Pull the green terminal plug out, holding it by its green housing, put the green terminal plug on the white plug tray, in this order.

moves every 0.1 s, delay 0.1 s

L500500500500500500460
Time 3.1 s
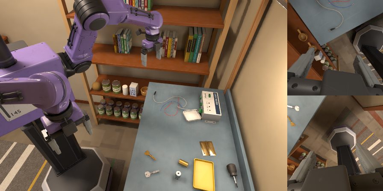C544 R446626326500600500424500434094e365560307 L510639458500600500424500435094e459554399

L505503496500498500460
L513507491500496500460
L524512484500493500483
L532516479500491500500
L539520474500489500500e521518493
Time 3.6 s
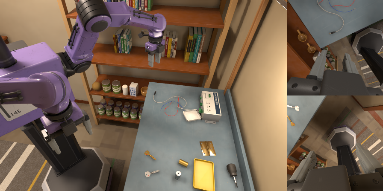C544 R446626326500600500424500434094e365560307 L515642454500600500428500431041e461555398

L544523471500487500500e525522493
L548524468500486500500e527525493
L550525467500485499500e527526496
L550526467500485499500e527528497
L551526466500485499500e527530499
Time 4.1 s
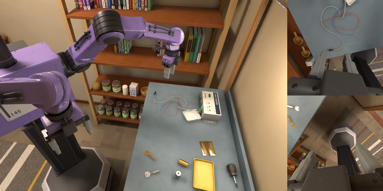C544 R447626326500600500424500434094e365560307 L535652441499600500444500417041e471565396

L551526466499485499500e527532501
L551526466499486499500e527535503
L551526467500485499500
L551526466500485499500
L548530468500485499500
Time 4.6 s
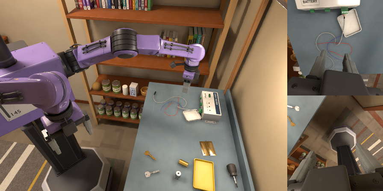C544 R447626326500600500424500434094e365560306 L558664427499600500464500407041e484580396

L544537472500486499500
L533543480500488499500
L523546487499490499500
L512543493499493498500
L506538497
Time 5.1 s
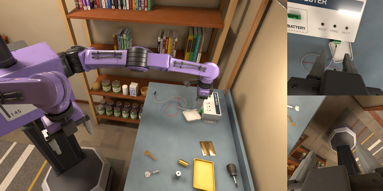C544 R447626326500600500424500434094e365560306 L574681417499600500482500402041e494601404

L502530499
L501523500e502521503
Re500500500 L501515500e501515501
hold
hold
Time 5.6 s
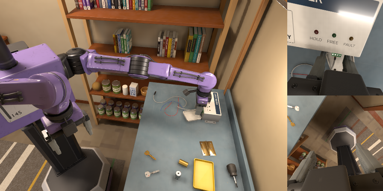C544 R447626326500600500424500434094e365561307 L575693417500600500484500401041e496612406

L499501500500500500500
hold
L500500500500500500460
hold
hold
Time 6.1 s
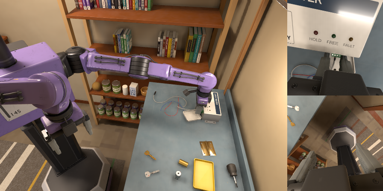C544 R446626326500600500424500434094e365560306 L575693416500600500484500401020e496612406

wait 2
L498500500500496500500
L496500500500491500500
L495500500500493500500
L494500502500502501500
L494500503500511501500
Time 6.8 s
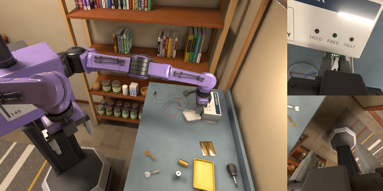C544 R447626326500600500424500434094e365560307 L575693416501600500490500400020e495611405

L494500504501515501500
L493500503501509501500
L493500502501499502500
L492500500500490502500
L492499500500485502500
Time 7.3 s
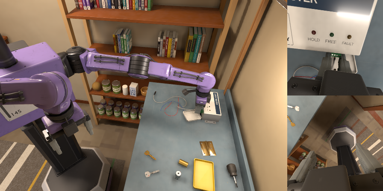C544 R447626326500600500424500434094e365560306 L574693417502600500479500402020e495609404

L491499501500490502500
L492499502500501502500
L491499504501507502500
L489499504501507502500
L489499503
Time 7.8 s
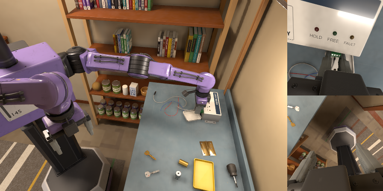C544 R447626326500600500424500434094e365560307 L574693416502600499488500401020e495608403

hold
hold
L501501500
hold
hold
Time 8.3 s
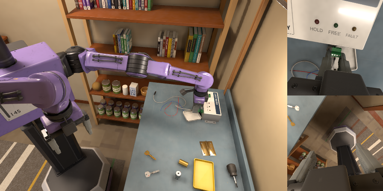C544 R446626326500600500425500434094e365560307 L571693417500600500484500401019e494607402

hold
hold
L499499499
L499499499
hold
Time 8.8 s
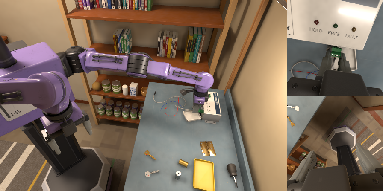C544 R446626326500600500424500435094e365560306 L571693417500600500484500401019e494607402

hold
L499499499
L495499496500504500500
L491500491500509500500
L488502487500513500500
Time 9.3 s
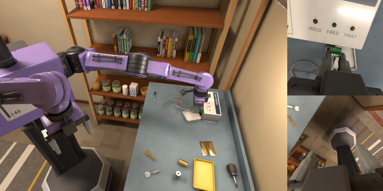C544 R446626326500600500424500434094e365560307 L571693417500600500483500402019e494606401

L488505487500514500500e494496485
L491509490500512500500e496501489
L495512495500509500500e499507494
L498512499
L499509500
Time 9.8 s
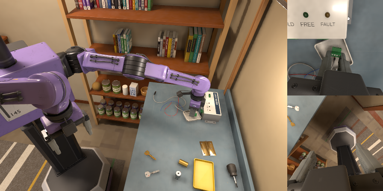C544 R446625326500600500424500434094e365560307 L566695412500600500465500406019e492605396

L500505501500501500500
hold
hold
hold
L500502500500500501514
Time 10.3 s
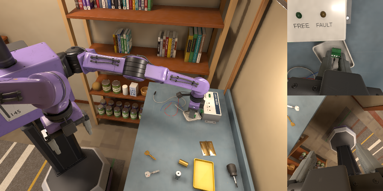C544 R446626326500600500424500434094e365560307 L566697412500600500463500407019e492606396

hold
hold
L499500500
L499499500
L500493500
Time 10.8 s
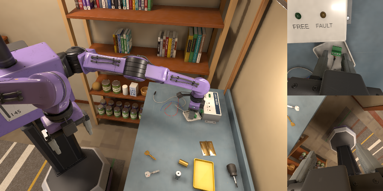C544 R446626326500600500424500434094e365560307 L566698412499600500463500407034e492607396

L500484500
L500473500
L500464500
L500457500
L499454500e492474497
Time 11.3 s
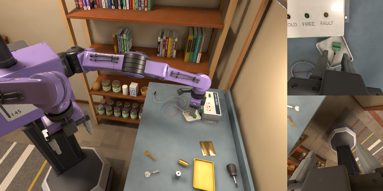C544 R447626326500600500424500434094e365560307 L566690412500600500463500407033e491601396

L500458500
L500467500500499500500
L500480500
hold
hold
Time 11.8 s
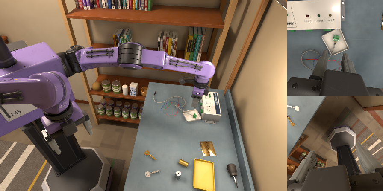C544 R446626326500600500424500434094e365560307 L566673412500600500463500407033e489592395

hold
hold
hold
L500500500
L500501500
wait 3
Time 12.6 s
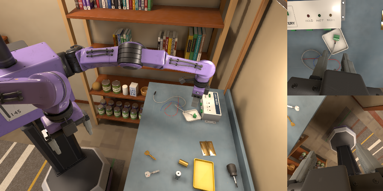C544 R446626326500600500424500434094e365560307 L566673412500600500463500407033e489591395

hold
hold
hold
hold
hold
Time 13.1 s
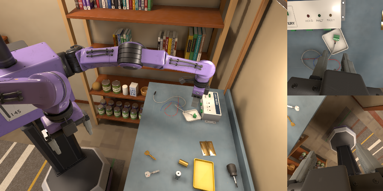C544 R446626326500600500424500434094e365560307 L566673412500600500463500407033e489591395

hold
hold
hold
hold
hold
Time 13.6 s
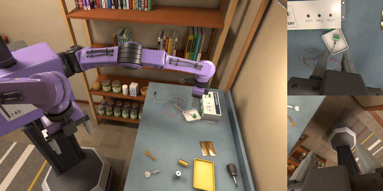C544 R447626326500600500424500434094e365560307 L566673412500600500463500407033e489591395

done
